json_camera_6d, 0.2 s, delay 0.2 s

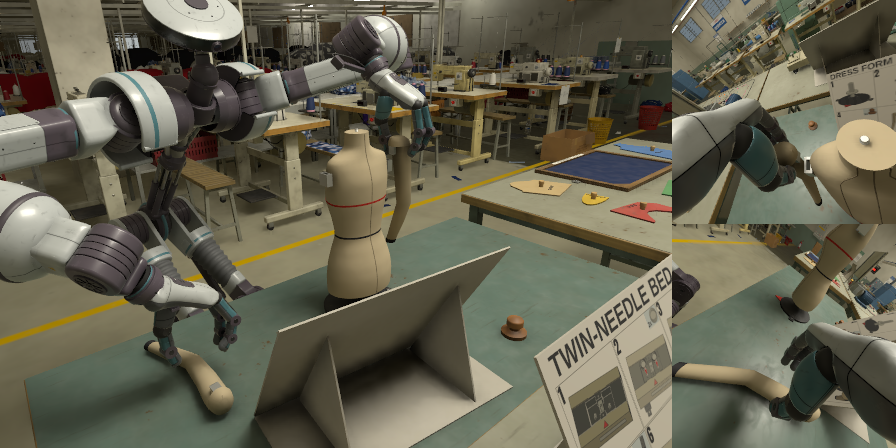R -251 224 829, 4 93 36, 79 -25 56, 64, tips 21 16 153, 29 100 154, 6 100 154. L 147 -172 1016, 4 93 37, -89 -14 43, 34, tips 21 -29 153, 29 -83 155, 6 -82 154. Base. Camera 593, -3 -93 -38
{"right": {"position": [-0.251, 0.224, 0.829], "rotation": [-0.615, -0.266, 0.743, 0.788, -0.250, 0.563], "gripper": 0.064, "thumb": [0.021, 0.016, 0.153], "index": [0.029, 0.100, 0.154], "middle": [0.006, 0.100, 0.154]}, "left": {"position": [0.147, -0.172, 1.016], "rotation": [-0.453, 0.345, -0.822, -0.891, -0.136, 0.434], "gripper": 0.034, "thumb": [0.021, -0.029, 0.153], "index": [0.029, -0.083, 0.155], "middle": [0.006, -0.082, 0.154]}, "base": [0.000, 0.000, 0.000]}

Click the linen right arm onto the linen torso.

{"right": {"position": [-0.253, 0.231, 0.831], "rotation": [-0.610, -0.280, 0.742, 0.792, -0.243, 0.560], "gripper": 0.064, "thumb": [0.021, 0.016, 0.153], "index": [0.029, 0.099, 0.154], "middle": [0.006, 0.100, 0.155]}, "left": {"position": [0.146, -0.172, 1.016], "rotation": [-0.455, 0.351, -0.818, -0.890, -0.140, 0.435], "gripper": 0.019, "thumb": [0.026, -0.063, 0.143], "index": [0.029, -0.058, 0.147], "middle": [0.006, -0.072, 0.150]}, "base": [0.000, 0.000, 0.000]}
